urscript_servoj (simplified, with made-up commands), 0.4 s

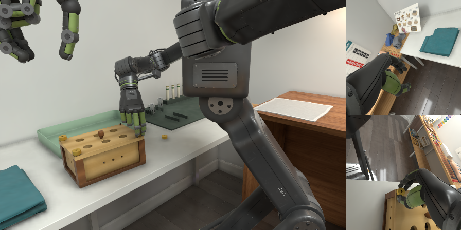R joints 63 27 -84 117 85 -63 -33, 268 31 884, 0 -1 -100, -45 89 -1, 16, tips 15 32 124, 25 63 125, 6 63 125, -10 40 59, -21 40 53. L joints 73 138 -44 128 110 -72 19, 207 482 1176, 1 0 -100, -94 -33 -1, 34, tips 15 -22 124, 23 -71 125, 7 -71 125, -10 -41 66, -21 -39 60. Torso joints 435. Base. Camera -26 768 1192, 22 -92 -31, -97 -22 -3
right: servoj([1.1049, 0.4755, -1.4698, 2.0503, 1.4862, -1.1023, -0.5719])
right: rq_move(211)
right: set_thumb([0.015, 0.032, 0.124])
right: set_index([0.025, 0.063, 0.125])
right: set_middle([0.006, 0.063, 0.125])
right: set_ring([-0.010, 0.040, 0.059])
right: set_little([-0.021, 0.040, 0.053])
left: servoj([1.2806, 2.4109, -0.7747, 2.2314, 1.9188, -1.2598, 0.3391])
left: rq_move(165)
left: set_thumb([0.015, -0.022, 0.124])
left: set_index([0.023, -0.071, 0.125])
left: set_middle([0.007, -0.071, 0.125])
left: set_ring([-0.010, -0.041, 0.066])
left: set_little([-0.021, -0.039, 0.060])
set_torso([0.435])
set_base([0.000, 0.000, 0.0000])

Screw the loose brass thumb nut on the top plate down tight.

right: servoj([0.9561, 0.5348, -1.4453, 2.3147, 0.7958, -1.1671, 0.4149])
right: rq_move(251)
right: set_thumb([0.017, 0.046, 0.120])
right: set_index([0.023, 0.054, 0.123])
right: set_middle([0.005, 0.056, 0.122])
right: set_ring([-0.011, 0.042, 0.056])
right: set_little([-0.021, 0.041, 0.052])
left: servoj([1.2805, 2.4104, -0.7762, 2.2304, 1.9178, -1.2593, 0.3382])
left: set_ring([-0.010, -0.041, 0.065])
set_base([0.000, 0.000, -0.0004])
